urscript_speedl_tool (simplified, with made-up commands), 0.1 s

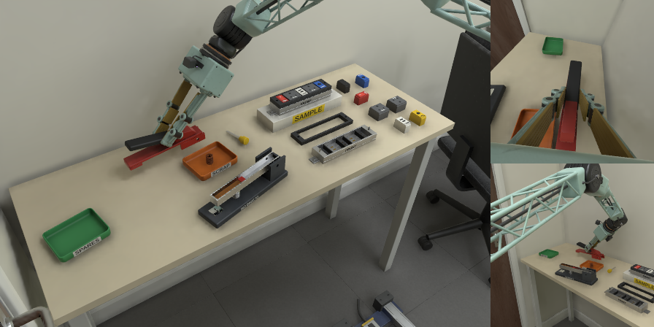R -222 747 973, -57 72 -40, -58 -1 81, 35. Base. Camera 842, 0 66 75, 100 0 0

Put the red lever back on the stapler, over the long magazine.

speedl(in_tool([0.004, -0.182, -0.102, 0.02, 0.03, -0.10]), a=5)
rq_move(255)
set_base([0.000, 0.000, 0.00])
